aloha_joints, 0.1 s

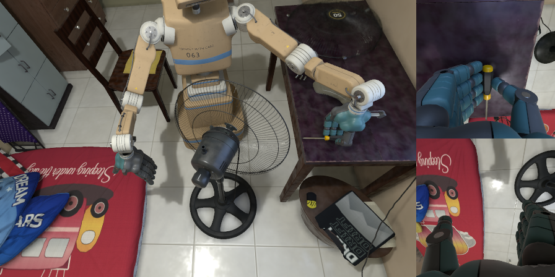R joints 51 34 73 22 -112 -78, 662 -428 626, 4 -17 -98, 20 97 -16, 156, tips 0 -96 181, 43 93 184, 14 93 184, -14 93 184, -43 93 184. L joints 79 47 34 -152 109 -27, 707 524 777, 3 -1 -100, 99 -17 3, 19, tips 0 27 179, 43 -18 183, 14 -18 183, -14 -18 183, -43 -18 183. Torso joints 237. Camera 1178 -23 1695, -52 -1 -86, 12 99 -9
[1.375, 0.828, 0.585, -2.645, 1.899, -0.472, 0.12, 0.000, 0.027, 0.179, 0.043, -0.018, 0.183, 0.014, -0.018, 0.183, -0.014, -0.018, 0.183, -0.043, -0.018, 0.183, 0.889, 0.599, 1.274, 0.384, -1.954, -1.354, 1.00, 0.000, -0.096, 0.181, 0.043, 0.093, 0.184, 0.014, 0.093, 0.184, -0.014, 0.093, 0.184, -0.043, 0.093, 0.184, 0.237]

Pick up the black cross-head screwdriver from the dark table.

[1.371, 0.828, 0.587, -2.641, 1.895, -0.471, 0.02, 0.000, 0.018, 0.177, 0.043, -0.013, 0.182, 0.014, -0.014, 0.182, -0.014, -0.014, 0.182, -0.043, -0.013, 0.182, 0.890, 0.599, 1.274, 0.384, -1.954, -1.354, 1.00, 0.000, -0.096, 0.181, 0.043, 0.093, 0.184, 0.014, 0.093, 0.184, -0.014, 0.093, 0.184, -0.043, 0.093, 0.184, 0.237]
